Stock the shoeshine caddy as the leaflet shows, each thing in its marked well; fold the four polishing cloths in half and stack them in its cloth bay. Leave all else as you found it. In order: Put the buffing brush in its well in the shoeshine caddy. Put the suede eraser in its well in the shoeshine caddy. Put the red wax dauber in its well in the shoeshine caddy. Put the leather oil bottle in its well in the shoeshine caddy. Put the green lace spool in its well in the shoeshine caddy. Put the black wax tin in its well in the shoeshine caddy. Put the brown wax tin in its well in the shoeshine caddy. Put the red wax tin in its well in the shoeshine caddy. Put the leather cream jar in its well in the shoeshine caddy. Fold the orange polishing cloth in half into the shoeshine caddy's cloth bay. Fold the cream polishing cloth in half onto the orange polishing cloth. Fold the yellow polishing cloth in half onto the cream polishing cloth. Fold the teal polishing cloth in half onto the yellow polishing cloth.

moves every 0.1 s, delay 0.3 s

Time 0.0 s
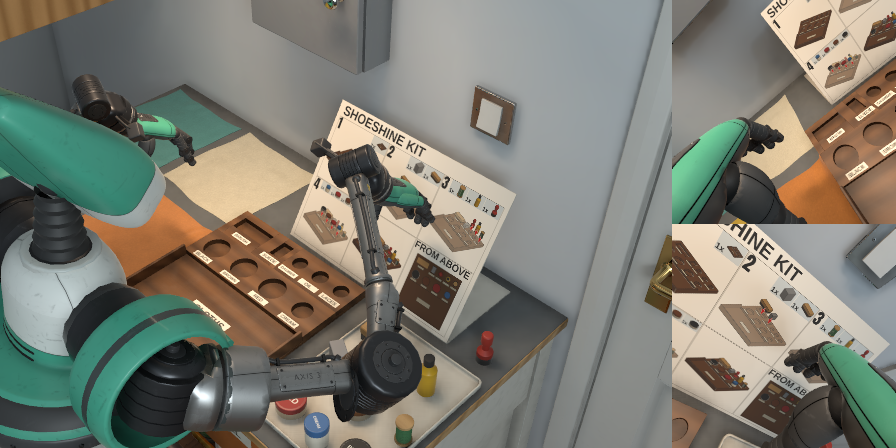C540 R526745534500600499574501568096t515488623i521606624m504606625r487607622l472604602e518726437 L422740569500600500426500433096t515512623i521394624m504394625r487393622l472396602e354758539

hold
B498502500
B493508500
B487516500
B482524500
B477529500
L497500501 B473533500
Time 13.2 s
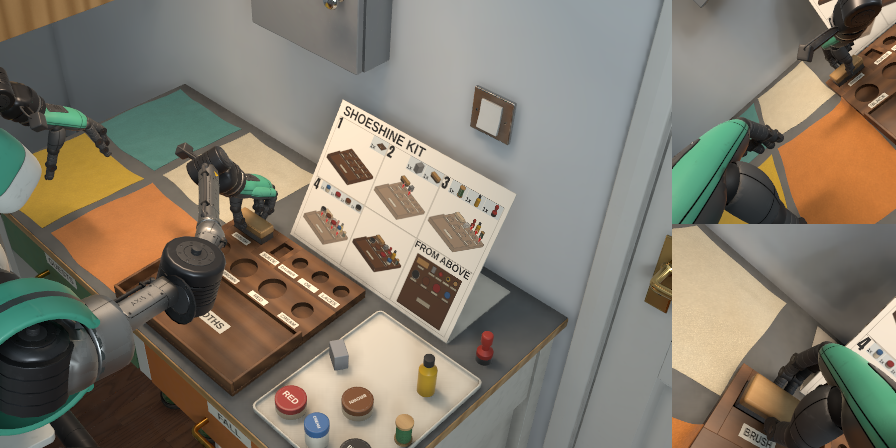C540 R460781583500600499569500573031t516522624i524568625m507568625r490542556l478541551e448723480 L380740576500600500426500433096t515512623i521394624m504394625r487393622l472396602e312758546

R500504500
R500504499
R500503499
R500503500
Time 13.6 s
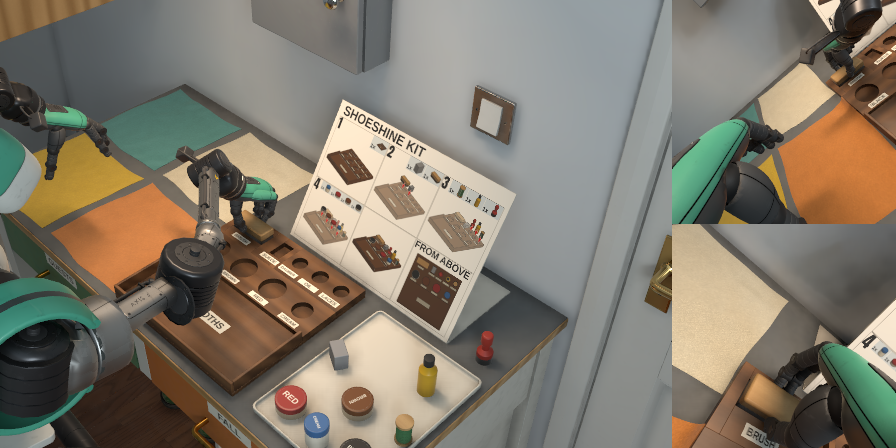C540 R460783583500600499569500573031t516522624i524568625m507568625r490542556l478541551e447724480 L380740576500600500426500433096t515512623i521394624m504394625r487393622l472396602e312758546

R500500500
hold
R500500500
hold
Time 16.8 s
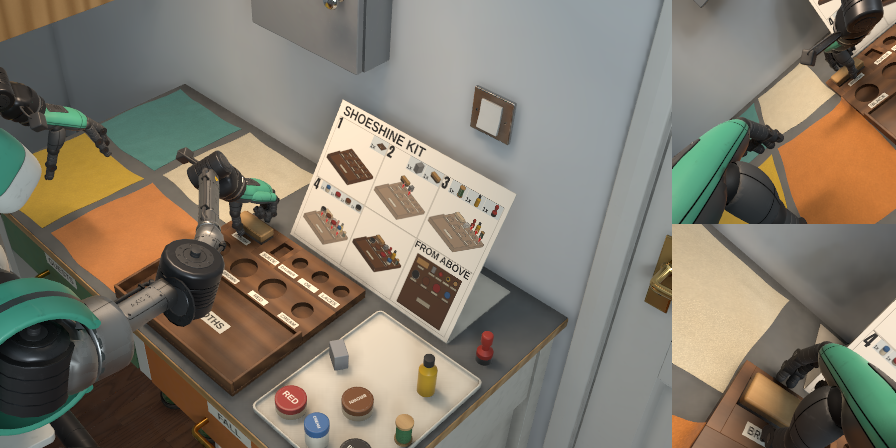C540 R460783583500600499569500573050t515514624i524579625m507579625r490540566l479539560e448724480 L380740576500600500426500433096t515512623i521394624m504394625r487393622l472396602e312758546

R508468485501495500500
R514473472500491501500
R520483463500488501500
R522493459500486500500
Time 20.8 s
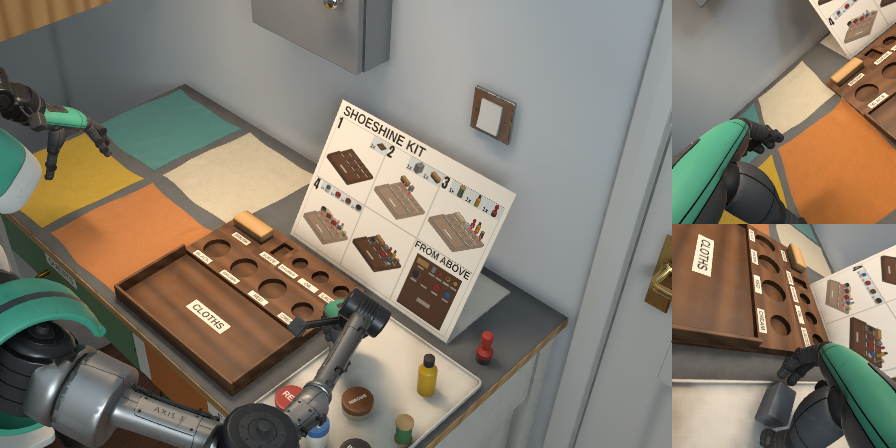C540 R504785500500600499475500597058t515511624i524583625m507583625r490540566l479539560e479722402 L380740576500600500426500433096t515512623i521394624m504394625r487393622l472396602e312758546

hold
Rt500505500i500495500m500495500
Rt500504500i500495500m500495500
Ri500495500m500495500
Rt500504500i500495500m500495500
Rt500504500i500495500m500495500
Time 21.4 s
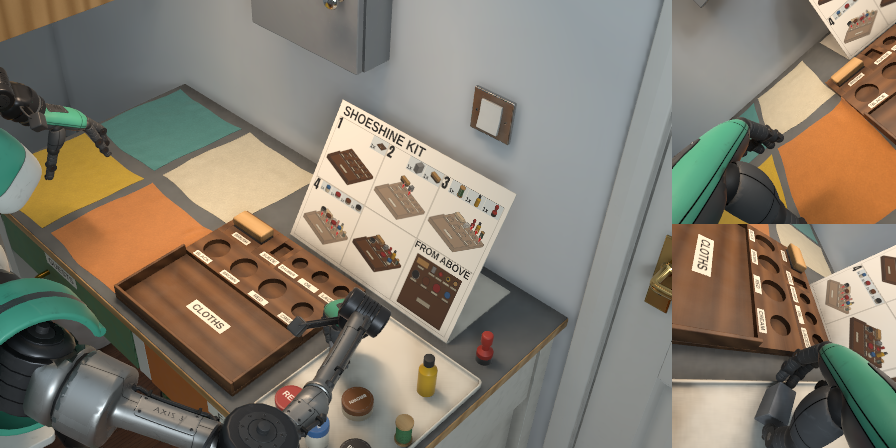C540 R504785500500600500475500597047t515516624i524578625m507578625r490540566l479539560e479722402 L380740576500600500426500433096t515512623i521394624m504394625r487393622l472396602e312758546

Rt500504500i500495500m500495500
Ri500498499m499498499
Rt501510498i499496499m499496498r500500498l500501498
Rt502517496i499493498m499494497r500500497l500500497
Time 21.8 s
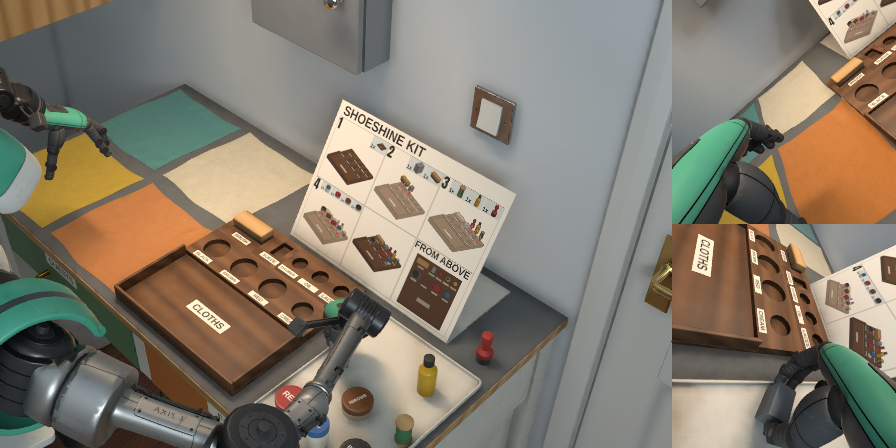C540 R504785500500600500475500597037t515519625i524572626m507572626r490540566l479539560e479722402 L380740576500600500426500433096t515512623i521394624m504394625r487393622l472396602e312758546

Rt502518496m500493498l501500497
Rt501517496i499490498m500491498r500500497l501500497
Rr500500497
Rl500500498
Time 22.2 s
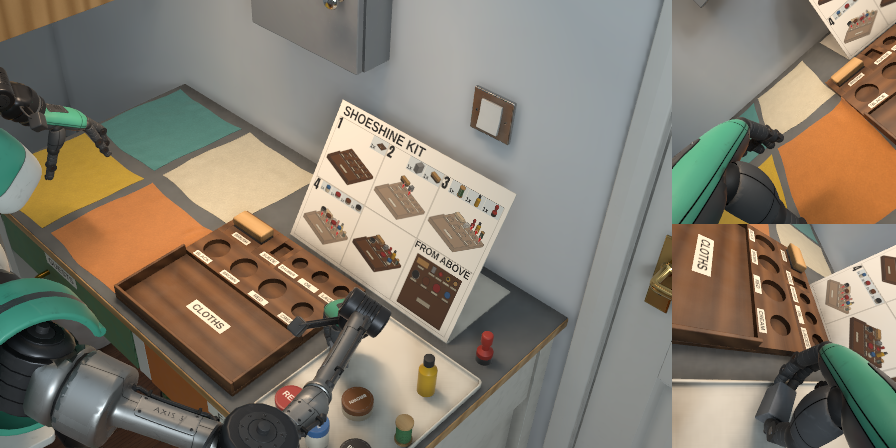C540 R504785500500600499475500597035t515521624i524571625m506571625r490540564l479539557e479722402 L380740576500600500426500433096t515512623i521394624m504394625r487393622l472396602e312758546

Rr500500497l500500498
R500499500
R500495500i499491498r500501497l500501498
R500488500
R500478500
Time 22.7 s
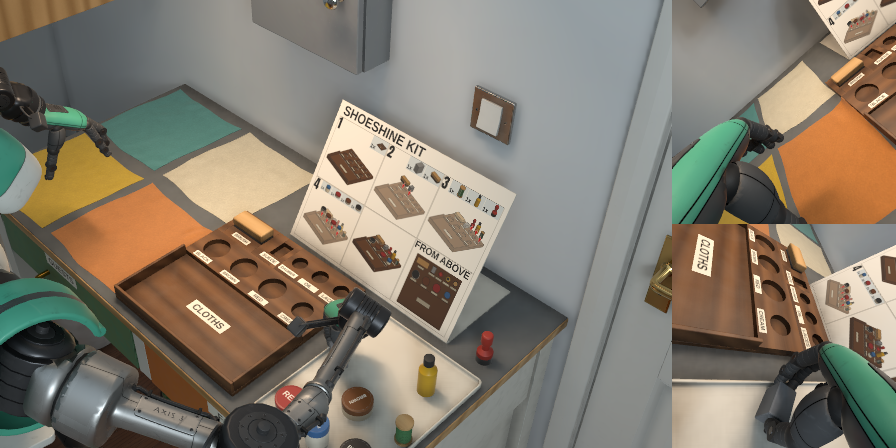C540 R504785500500600500475500597034t515521624i524571625m506571625r490540560l479539554e479722402 L380740576500600500426500433096t515512623i521394624m504394625r487393622l472396602e312758546

R498470502500501500500r500501499l500501499
R494468512500506500500
R489471524500510500500
R486482534500513500500r499501499l500501499
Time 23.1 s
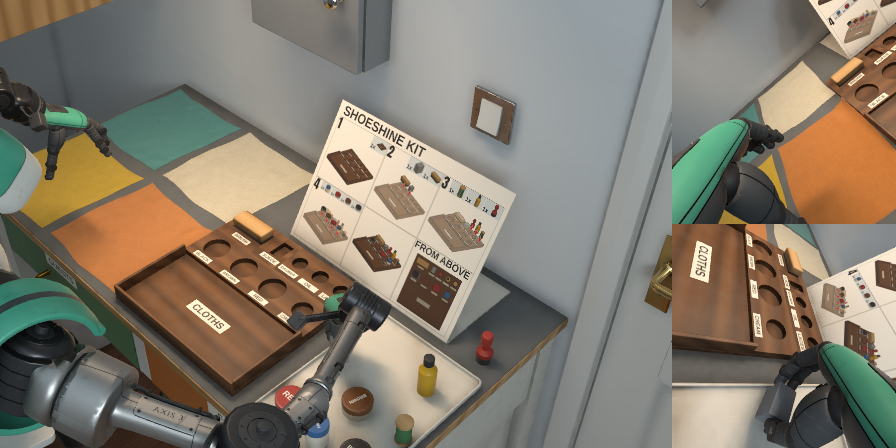C540 R504780500500600500475500597034t515521624i524571625m506571625r490541558l479540552e479721401 L380740576500600500426500433096t515512623i521394624m504394625r487393622l472396602e312758546

R484493538500516501500e505498522
R482499539501517501500e504499525
R483499540501517500500e503500528
R483499539501517499500
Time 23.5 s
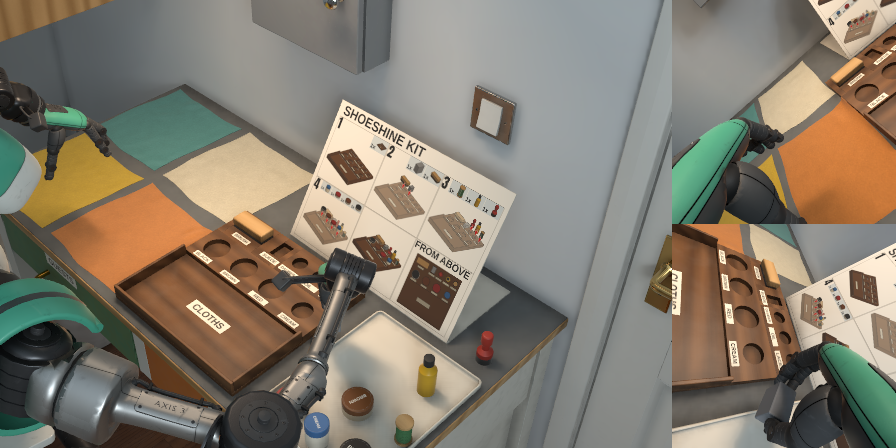C540 R500769509500600499489501599034t515521624i524571625m506571625r490541557l478541551e481718405 L380740576500600500426500433096t515512623i521394624m504394625r487393622l472396602e312758546

R483500539500517500500
R483500539500516500500
R483500540500516499500
R483500539501517499500
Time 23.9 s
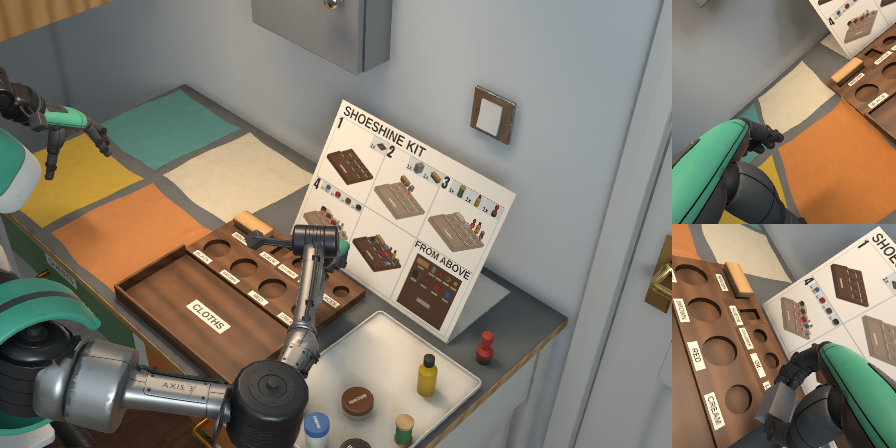C540 R493769526500600500514500599034t515521624i524571625m506571625r490542556l478542551e482718418 L380740576500600500426500433096t515512623i521394624m504394625r487393622l472396602e312758546

R482500539501517500500e491500542
R483500539500517500500
R483500539500517500500t500517496r500501499
R483503539500517500500
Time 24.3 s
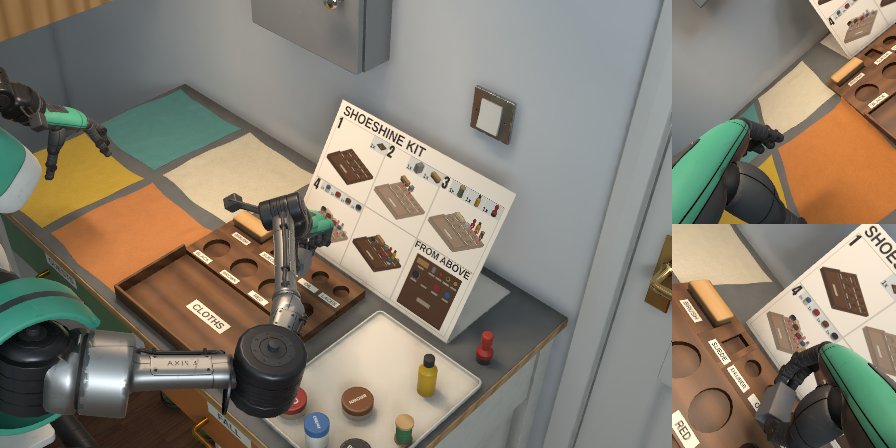C540 R486769543500600500538500593034t515521624i524571625m506571625r490542556l478542551e480720435 L380740576500600500426500433096t515512623i521394624m504394625r487393622l472396602e312758546

R484508537500516499500
R488518526500511499500
R493526514500506499500
R498523505500503500500
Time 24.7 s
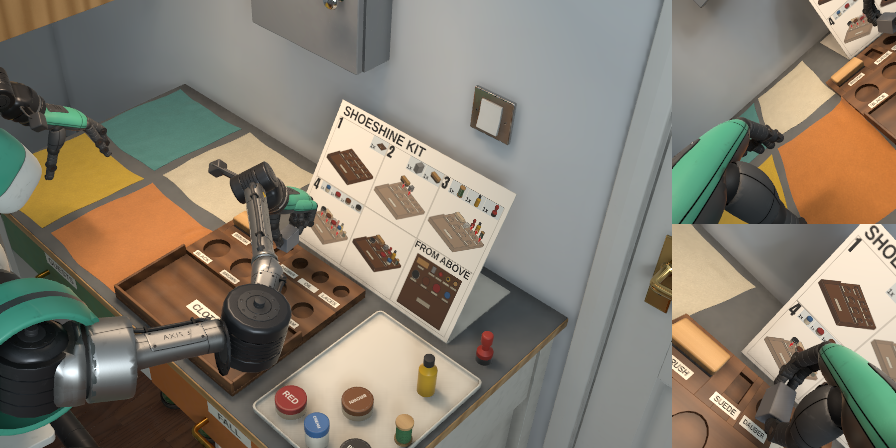C540 R479769560499600500560501580034t514522624i524570625m506571625r490542556l478542551e473720454 L380740576500600500426500433096t515512623i521394624m504394625r487393622l472396602e312758546

R500515501e497504502
R501507499e500500499
R500502499
hold
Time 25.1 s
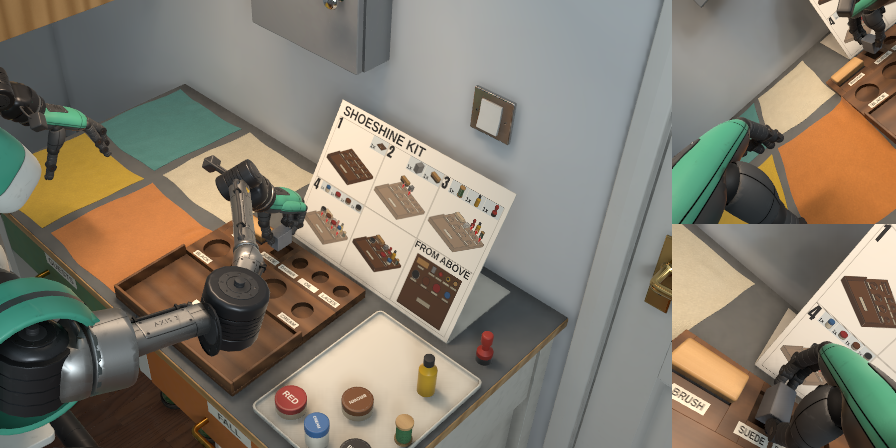C540 R475778568500600500569500573034t514522624i524570625m506571625r490543556l478542551e466723464 L380740576500600500426500433096t515512623i521394624m504394625r487393622l472396602e312758546

hold
hold
R500502500
R499503500
R499504500
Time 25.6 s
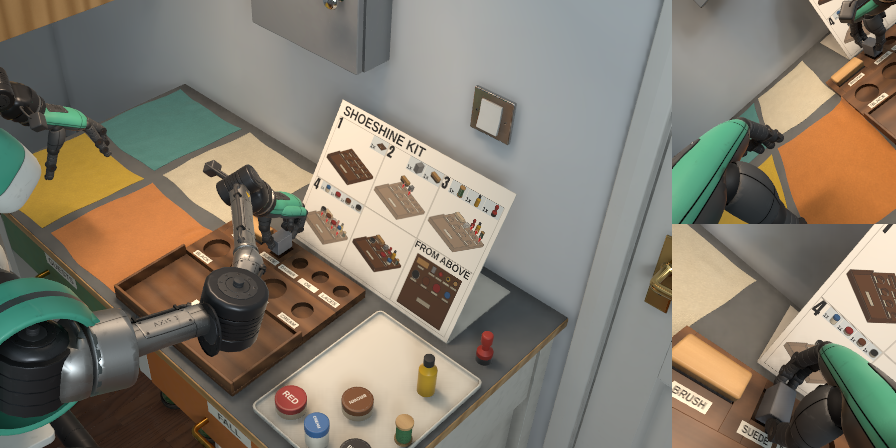C540 R475780568500600500569500573034t514522624i524570625m506571625r490543556l478542551e466723464 L380740576500600500426500433096t515512623i521394624m504394625r487393622l472396602e312758546

R500504500
R500504500
R500504500
R500505500
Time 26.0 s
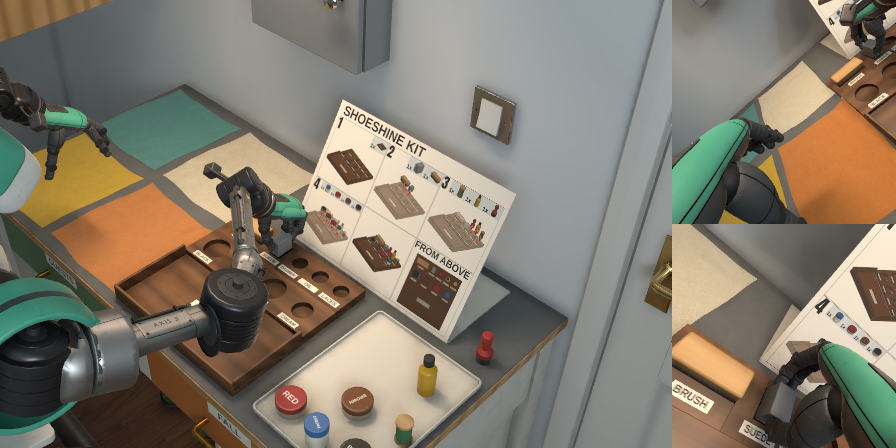C540 R475781568500600500569500573034t514522624i524570625m506571625r490543556l478542551e465724464 L380740576500600500426500433096t515512623i521394624m504394625r487393622l472396602e312758546

R500500500
hold
hold
hold
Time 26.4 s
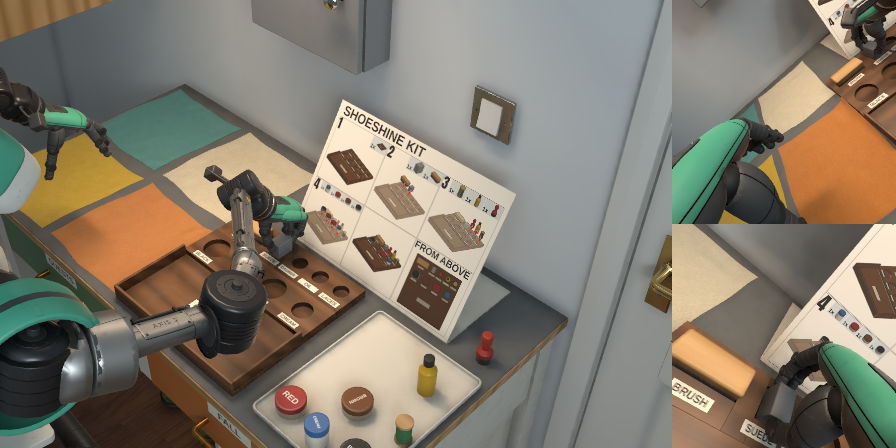C540 R475783567500600500569500573034t514521624i524570625m506571625r490543556l478542551e465725464 L380740576500600500426500433096t515512623i521394624m504394625r487393622l472396602e312758546

Rt503517496m500491497
R500499500
hold
R500500500500500499500
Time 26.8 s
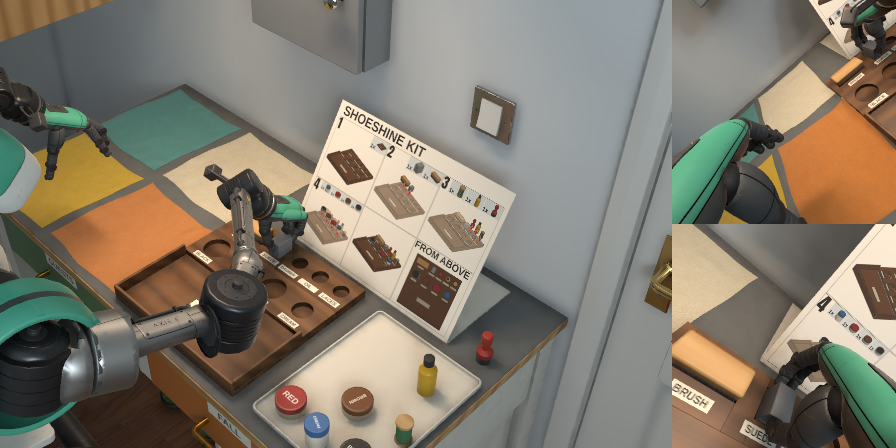C540 R475782568500600500569500573034t514521624i524570625m506571625r490543556l478542551e465724464 L380740576500600500426500433096t515512623i521394624m504394625r487393622l472396602e312758546

R500502500
R500503500
R500504500
R500503500
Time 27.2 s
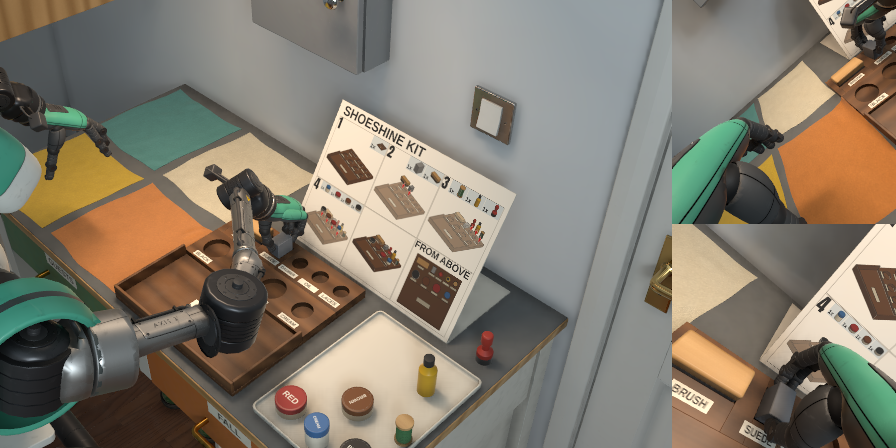C540 R475782568501600500569500573034t515521624i524570625m507570625r490543556l478542551e465725464 L380740576500600500426500433096t515512623i521394624m504394625r487393622l472396602e312758546

R500503500
R499503500
R499504500
hold
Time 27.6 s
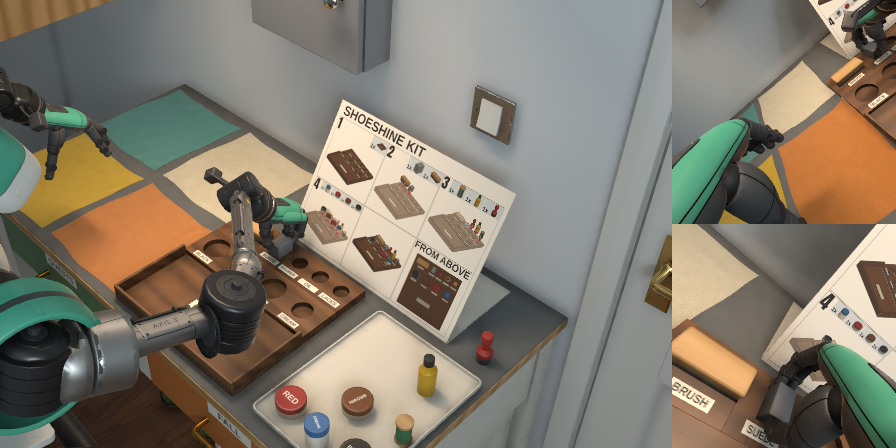C540 R475784568501600500569500573034t515521624i524570625m507570625r490543556l478542551e465725465 L380740576500600500426500433096t515512623i521394624m504394625r487393622l472396602e312758546

hold
R500500500
hold
hold
hold
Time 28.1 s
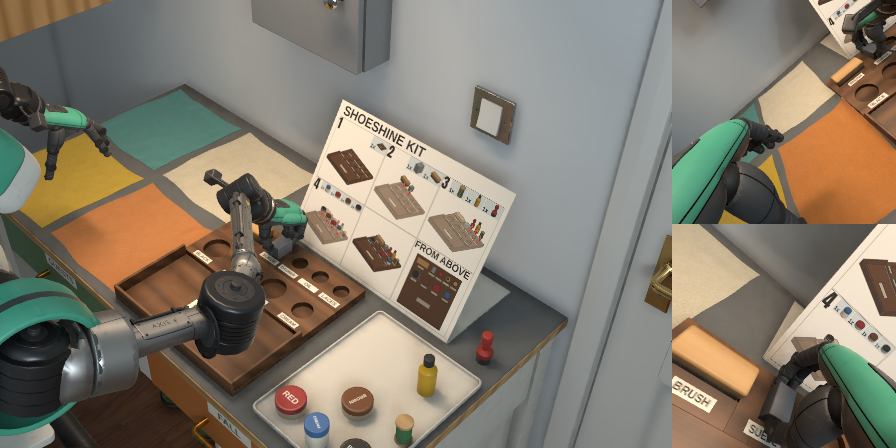C540 R475784568501600500569500573034t515521624i524570625m507570625r490543556l478542551e464726465 L380740576500600500426500433096t515512623i521394624m504394625r487393622l472396602e312758546

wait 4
Rt501514498i499493499m500493498
Rt500505499i500497499m500497499
Rt500499500i500501500m500501500
R500500500t500499500
Rt500499500i500502500m500502500
Rt500498500i500502500m500502500
Rt500495500i500506500m500506500r500500501l500500501
Rt500493500i500507500m500507500r500500503l500498504
Rt500496500r500497505l500499503
Rr500498506l500499504
Rr500499503
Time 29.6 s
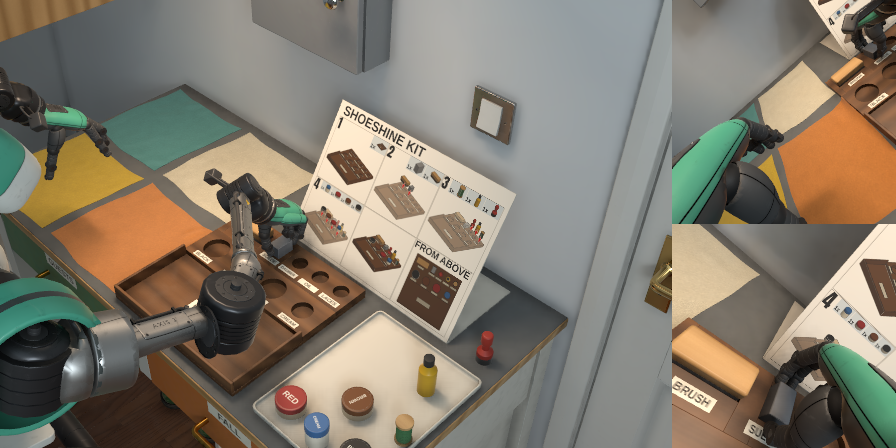C540 R475784568500600500569500573042t515517624i524574625m507574625r490543556l478542551e464726465 L380740576500600500426500433096t515512623i521394624m504394625r487393622l472396602e312758546

Rr500500502l501498504
Rr500500502
Rl501499503
Rr500500502
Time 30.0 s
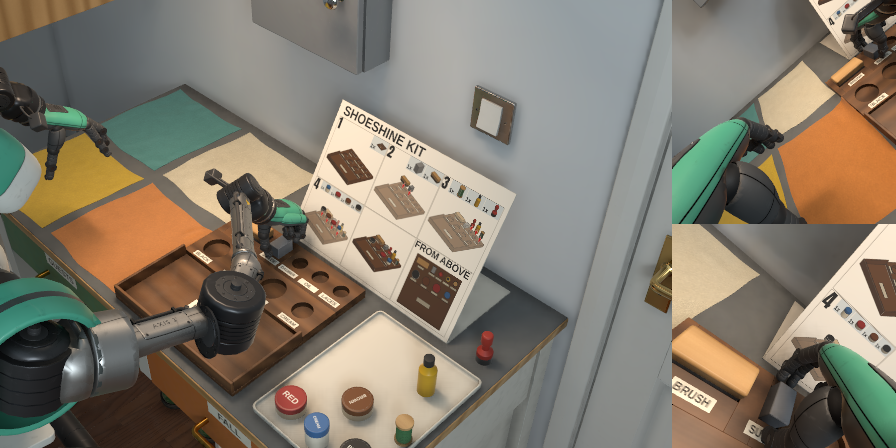C540 R475784568501600500569500573052t514513624i524580625m507580625r490540562l478541555e464726465 L380740576500600500426500433096t515512623i521394624m504394625r487393622l472396602e312758546

R500499500r500500502
R500496499r500500502
R500491499
R500481499
R501471499
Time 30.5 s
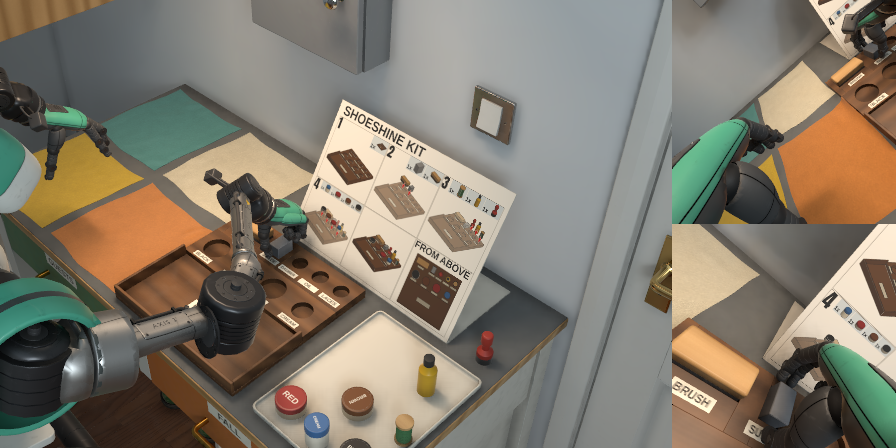C540 R475784568501600500569500573052t514513624i524580625m507580625r490540565l479539559e464726465 L380740576500600500426500433096t515512623i521394624m504394625r487393622l472396602e312758546

R507465494
R514465486
R523473478500501500500e518488479
R529485472e519491473
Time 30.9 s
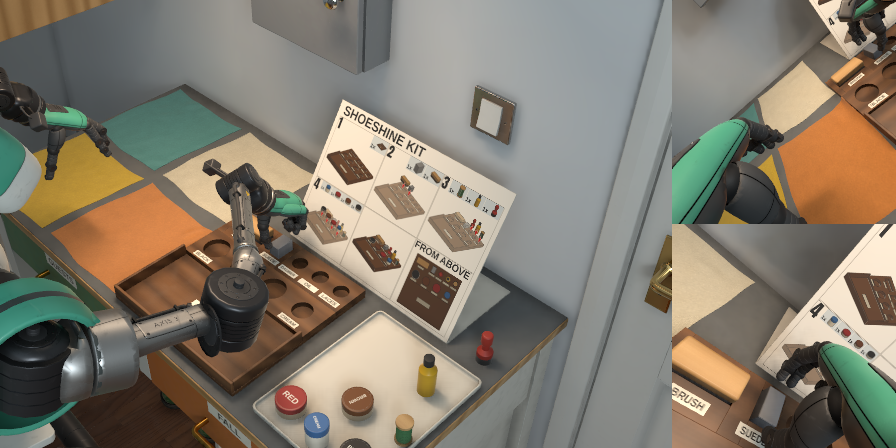C540 R475777568501600500569499573052t514513624i524580625m507580625r490540566l479539559e466723464 L380740576500600500426500433096t515512623i521394624m504394625r487393622l472396602e312758546

R533493469500502501500
R534494469
R533495469
R533495469500501500500
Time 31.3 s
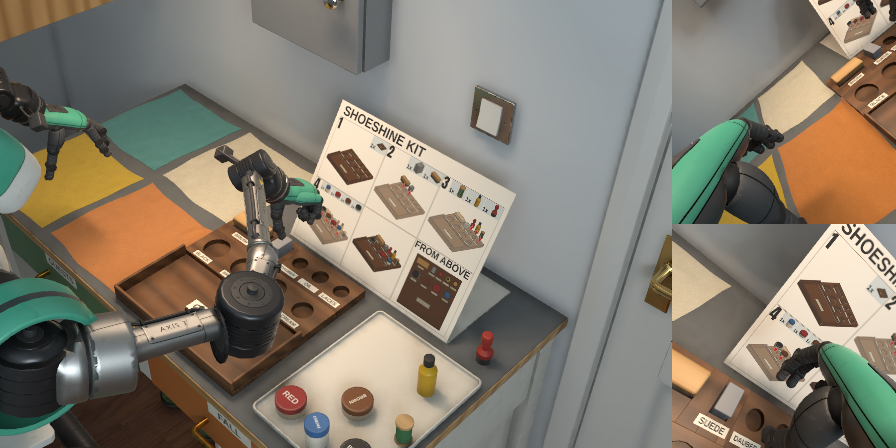C540 R484766559501600500569499572052t515513624i524580625m507580625r490540566l479539559e473718455 L380740576500600500426500433096t515512623i521394624m504394625r487393622l472396602e312758546

R533495469500502500500
R533495469e508494473
R534495469499502500500
R534494469
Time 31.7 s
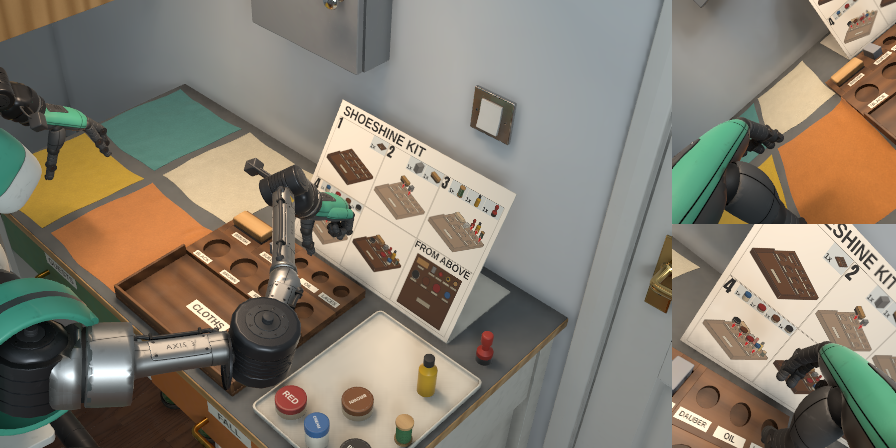C540 R499763546500600501571499571052t515513624i524580625m507580625r490540566l479539559e479718442 L380740576500600500426500433096t515512623i521394624m504394625r487393622l472396602e312758546

R533496469
R534495470500501500500
R536496472
R538497474500501500500
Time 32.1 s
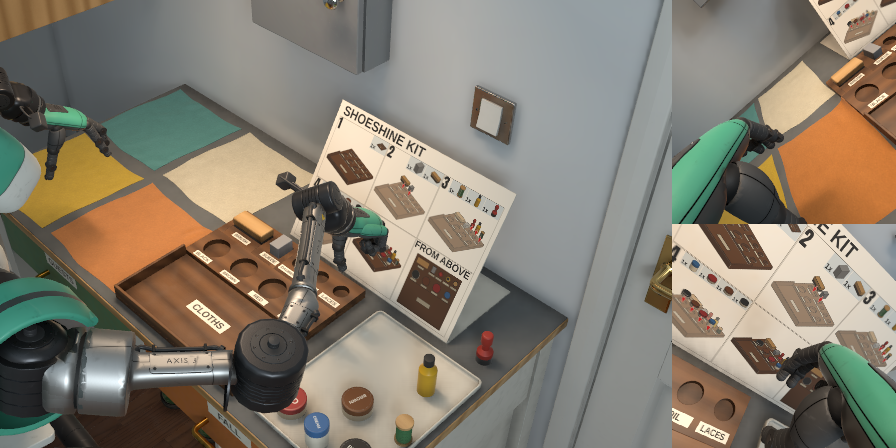C540 R513761532500600500573500569052t515513624i524580625m507580625r490540566l479539559e482716431 L380740576500600500426500433096t515512623i521394624m504394625r487393622l472396602e312758546

R540499477500501500500e501495493
R541499480
R542499481
R542500481
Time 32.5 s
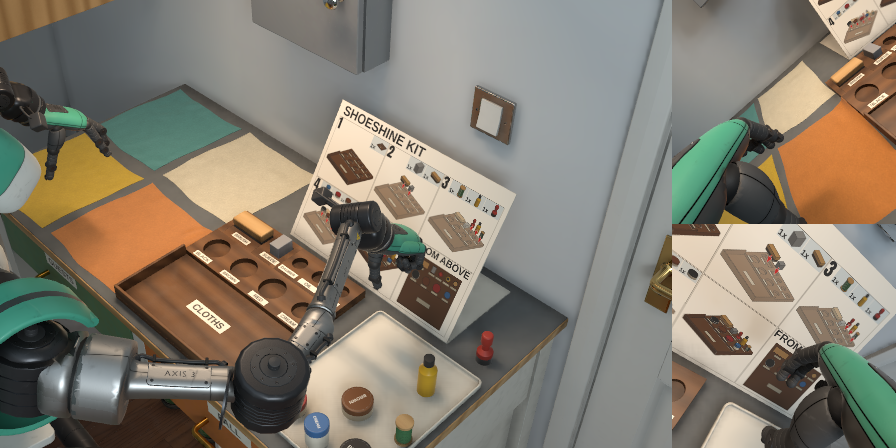C540 R529760520500600500573500568052t515513624i524580625m507580625r490540566l479539559e482716423 L380740576500600500426500433096t515512623i521394624m504394625r487393622l472396602e312758546

R542500481
R541500482
R540502482
R538505483
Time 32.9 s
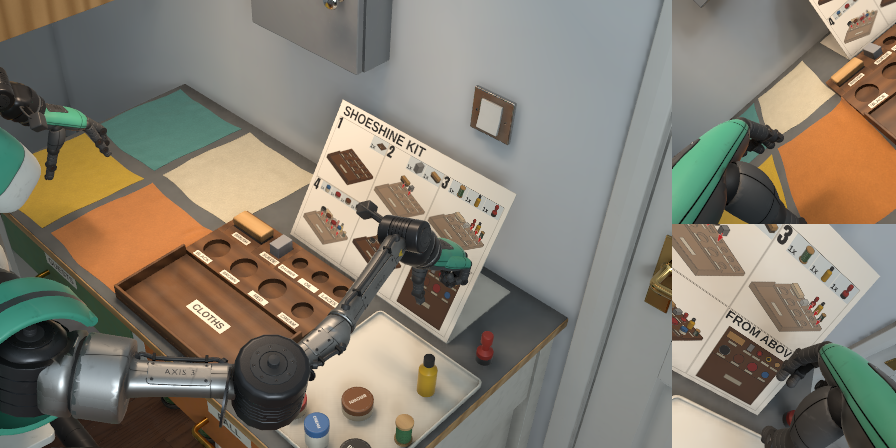C540 R547760512499600500574500568052t515513624i524580625m507580625r490540566l479539559e483714424 L380740576500600500426500433096t515512623i521394624m504394625r487393622l472396602e312758546

R528513487
R516523493
R508524497
R503518500
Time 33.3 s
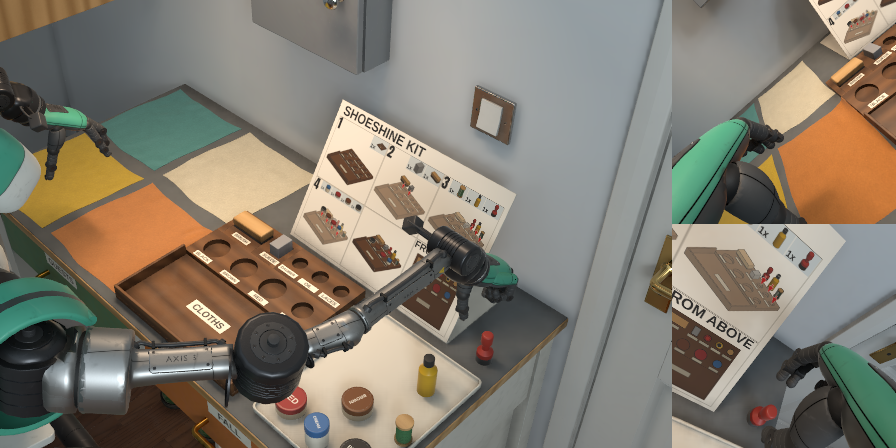C540 R564761504499600501573500568052t515513624i524580625m507580625r490540566l479539559e481713435 L380740576500600500426500433096t515512623i521394624m504394625r487393622l472396602e312758546

R500509500e498502507
Re501502499
hold
hold
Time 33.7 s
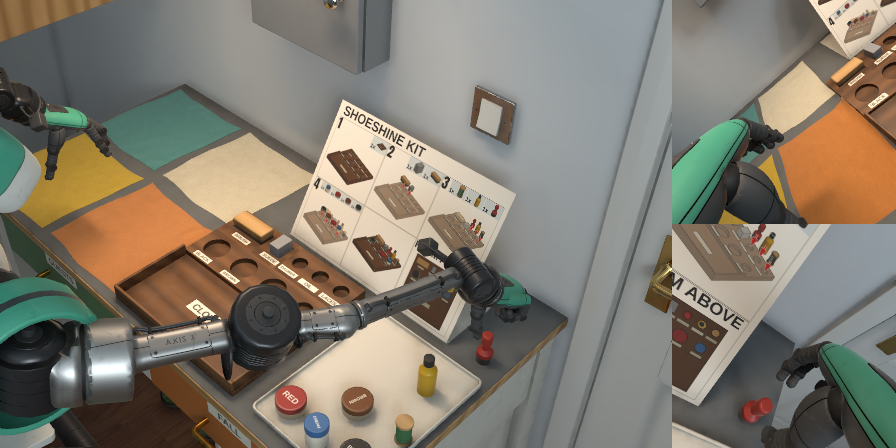C540 R569770502499600501573500568052t515513624i524580625m507580625r490540566l479539559e478713446 L380740576500600500426500433096t515512623i521394624m504394625r487393622l472396602e312758546

R500500501500502500500t500501500i500499500m500499500e501501499
R500501501500503500500e501502496
R500503500499505500500t501506500i500497500m499497500r500500499e502504493
R500505500500508500500t500502500i500498500r500500501
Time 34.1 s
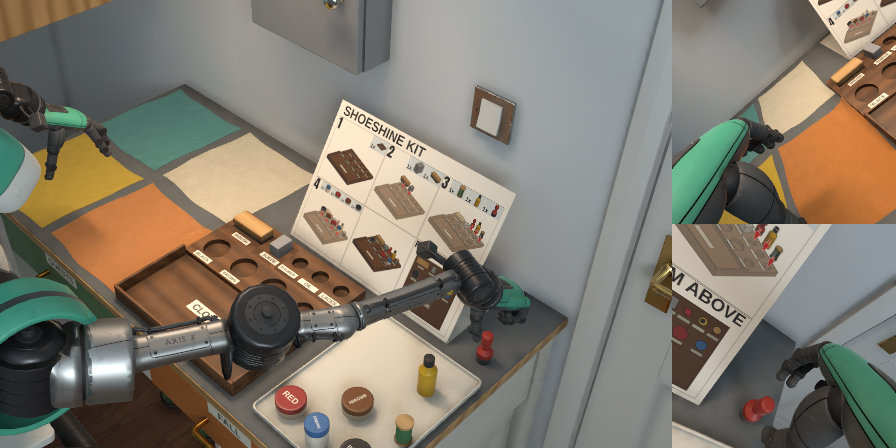C540 R569770502500600501573500568052t515513624i524580625m507580625r490540566l479539559e478713446 L380740576500600500426500433096t515512623i521394624m504394625r487393622l472396602e312758546

R500506501500510500500t500503500m500498500r500500501
R500506501500511500500t501509499i499495500m500495499r500500499l500500499
R500508501500511500500t500501500i500499500m500499500r500500499l501500500
R500510500500510500500t500507499i500496500m500496499r500500498l500500499
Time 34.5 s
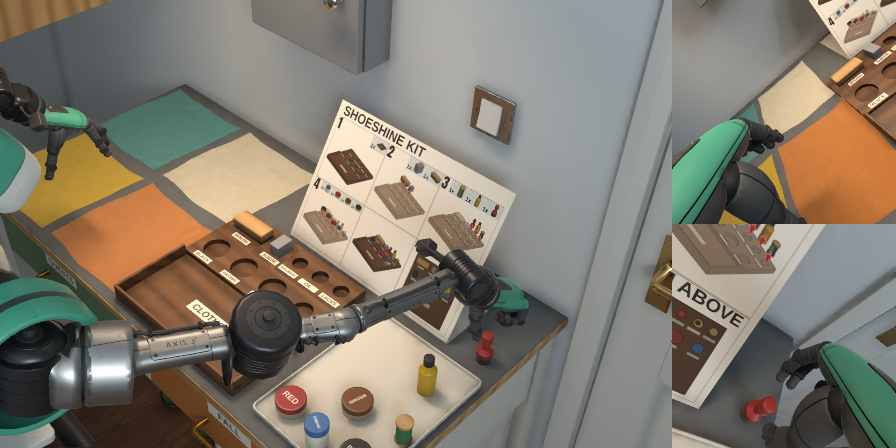C540 R569772502500600500579500562046t515517624i524578625m506578625r490540566l479539559e479715443 L380740576500600500426500433096t515512623i521394624m504394625r487393622l472396602e312758546

R500510501500507500500t499497500i500501500m500501500r500500501l500500501
R500509500l500500501
R500507500t500496501
R500504500
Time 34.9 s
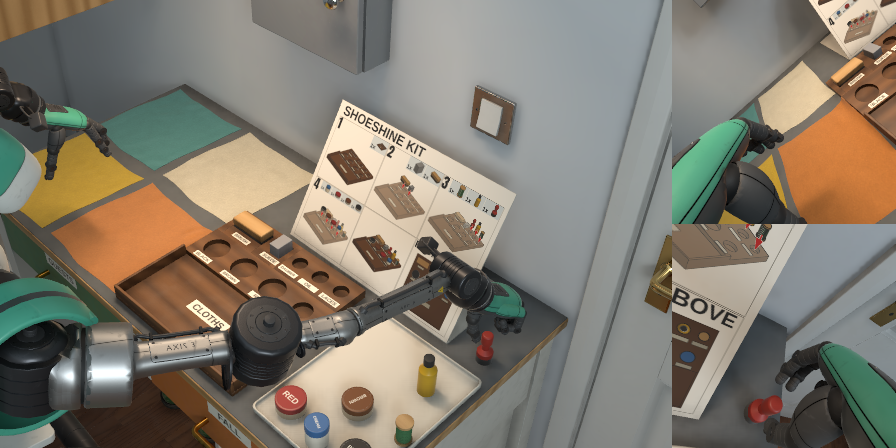C540 R569776502500600500588500547037t515522624i524574625m506574625r490540565l479539559e478717443 L380740576500600500426500433096t515512623i521394624m504394625r487393622l472396602e312758546

hold
hold
hold
Rt500506500i500495500m500496501
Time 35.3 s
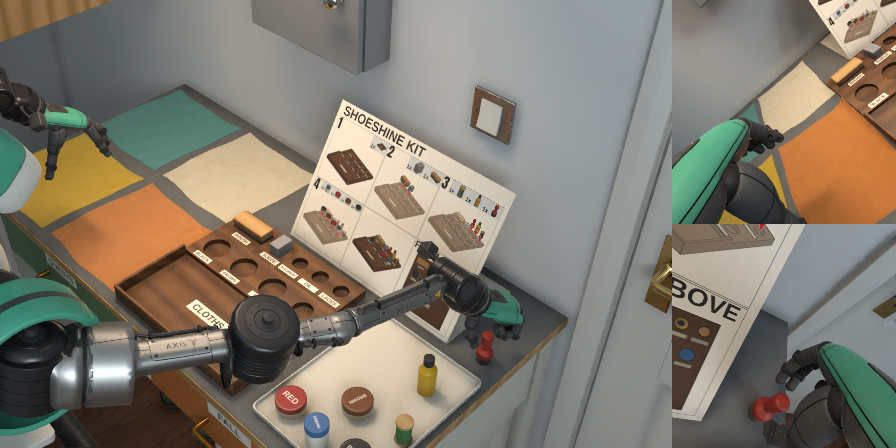C540 R569779502500600500589500546042t515518624i523575625m506575625r490540566l479539560e478718445 L380740576500600500426500433096t515512623i521394624m504394625r487393622l472396602e312758546

hold
Rt500506500m500495500
Rt500505500i500495500m500494500
Rt500505500m500494500
Rt500505500i500495500m500495500
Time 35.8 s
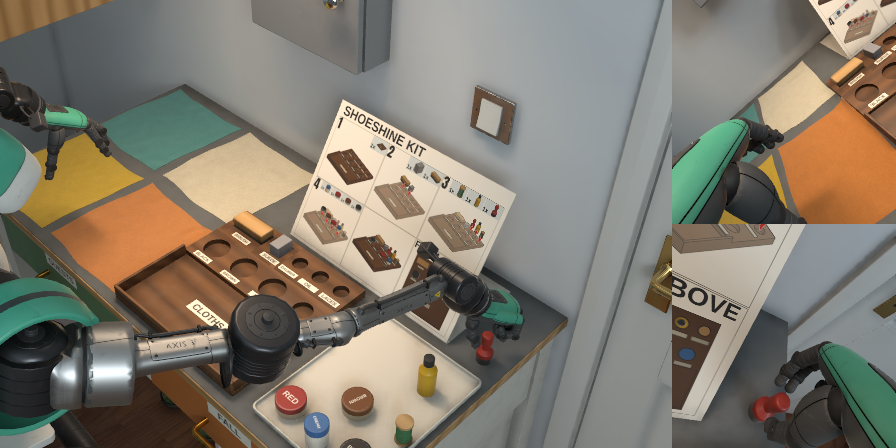C540 R569779502500600500589500546033t515523625i523571625m506572626r490540566l479539560e478718445 L380740576500600500426500433096t515512623i521394624m504394625r487393622l472396602e312758546

Rt500505500i500495500m500494500
Rt500505500i500495500m500494500
Rt500504500i500495500m500495500
Rt500505500i500495500m500494500
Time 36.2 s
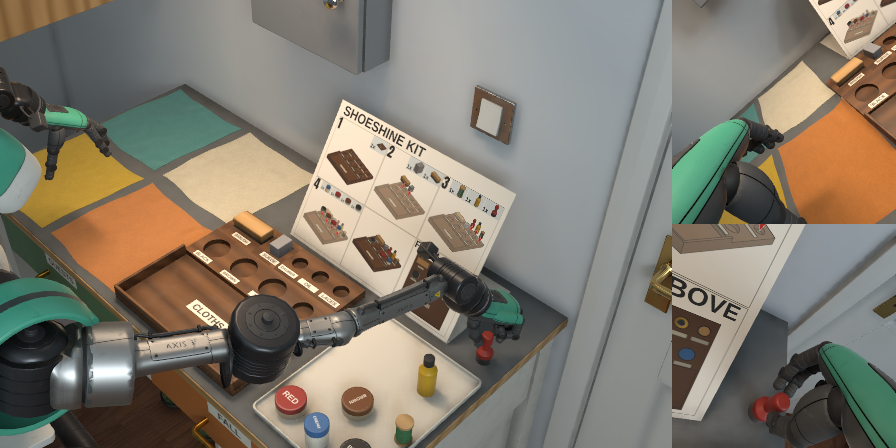C540 R569779502500600500589500546020t515530625i523565625m506565626r490540566l479539560e478718445 L380740576500600500426500433096t515512623i521394624m504394625r487393622l472396602e312758546

Rt500502499i500499500m500499499
Rt500507498i500498499m500497498r500500499l500500499
Rt501512496i499497498m500496497r500500497l500500497
Rt501515495i499494498m500493497l501500497
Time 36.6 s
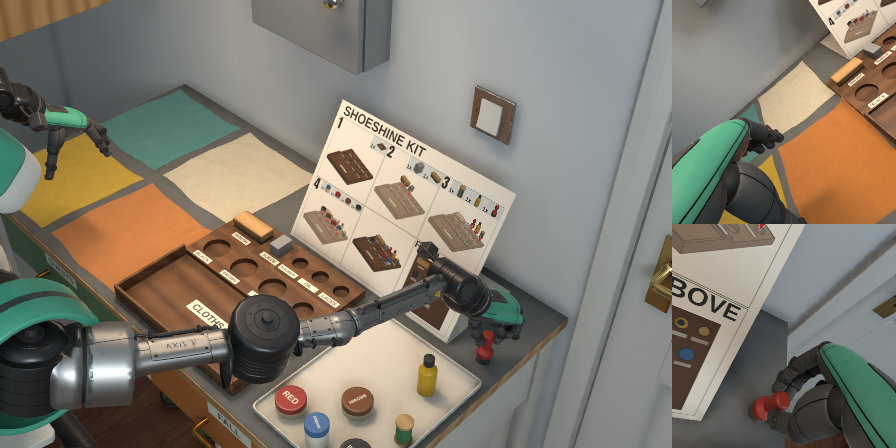C540 R569779502500600500589500546015t515531625i524561626m506560626r490540566l479539560e478718445 L380740576500600500426500433096t515512623i521394624m504394625r487393622l472396602e312758546

Rr500500497
Rt501513496r500500497l501501498
Ri499493498l501501498
Rt501512497r500500497l500500498
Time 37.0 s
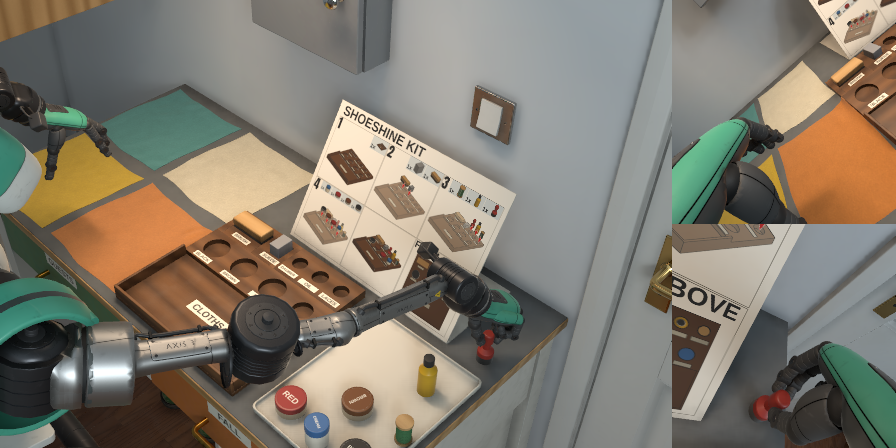C540 R569779502500600500589500546013t515533624i524562625m506560625r490540564l479539557e478718445 L380740576500600500426500433096t515512623i521394624m504394625r487393622l472396602e312758546

Rr500500497l500500498
R499498500
R499493500r500501497l500501498
R500486499
R500476499
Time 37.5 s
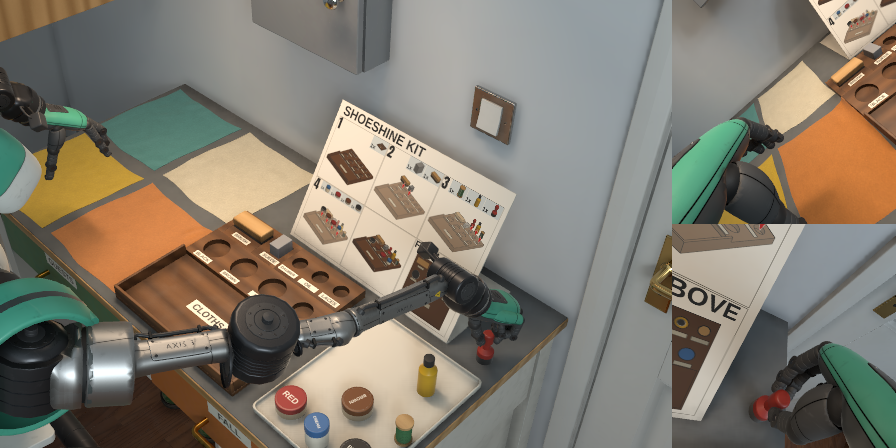C540 R569779502500600500589500546013t515533624i524562625m506560625r490540560l479540554e478718445 L380740576500600500426500433096t515512623i521394624m504394625r487393622l472396602e312758546

R499468499t501513496r500501499l500501499
R498462499
R494461500
R487463500500499500500r499501499l500501499e506486476
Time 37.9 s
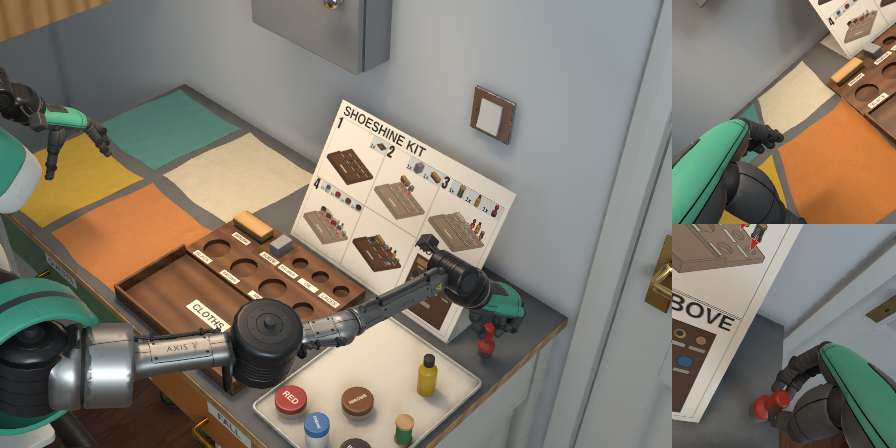C540 R569771502500600500589500546013t515533625i524562625m506560625r490541557l479541552e480715439 L380740576500600500426500433096t515512623i521394624m504394625r487393622l472396602e312758546

R477472500500497500500
R467484501500495500500
R461494502500495501500
R459498503500495501500
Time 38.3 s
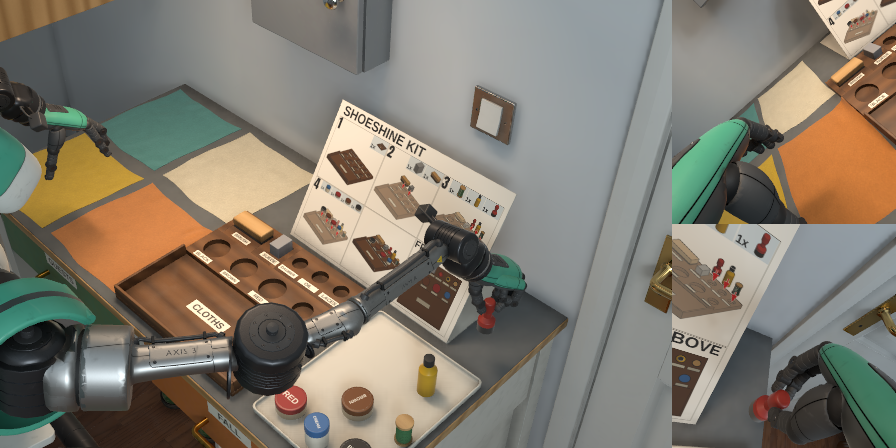C540 R566757502501600500589500546013t515533625i524562625m506560625r490542557l478542551e482710433 L380740576500600500426500433096t515512623i521394624m504394625r487393622l472396602e312758546

R459500507500494501500
R460501512500494501500
R463502518500495501500e500499497
R466502523500496500500
